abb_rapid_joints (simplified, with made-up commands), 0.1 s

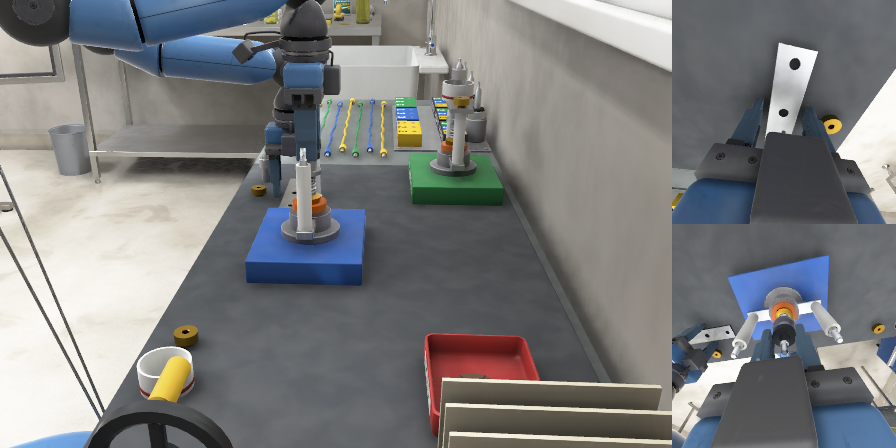R joints -22 38 62 0 -100 23, 609 3 1025, 0 0 -100, -1 -100 0, 32. L joints 3 21 62 0 -84 -93, 557 244 874, 0 0 -100, -100 0 0, 57. Torso joints 831. Base. Camera 705 -886 1288, -6 92 -39, 100 6 -1
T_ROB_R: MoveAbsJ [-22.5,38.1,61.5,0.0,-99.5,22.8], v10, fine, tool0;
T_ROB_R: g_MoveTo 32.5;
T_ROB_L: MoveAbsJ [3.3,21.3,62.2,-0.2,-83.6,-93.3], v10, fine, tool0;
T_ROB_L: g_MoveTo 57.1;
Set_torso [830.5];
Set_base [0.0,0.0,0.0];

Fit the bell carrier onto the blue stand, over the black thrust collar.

T_ROB_R: MoveAbsJ [-22.5,38.2,61.3,0.0,-99.4,22.8], v10, fine, tool0;
T_ROB_R: g_MoveTo 49.5;
T_ROB_L: MoveAbsJ [3.3,21.4,62.0,-0.2,-83.5,-93.3], v10, fine, tool0;
T_ROB_L: g_MoveTo 35.1;
Set_base [-0.1,-0.1,0.0];
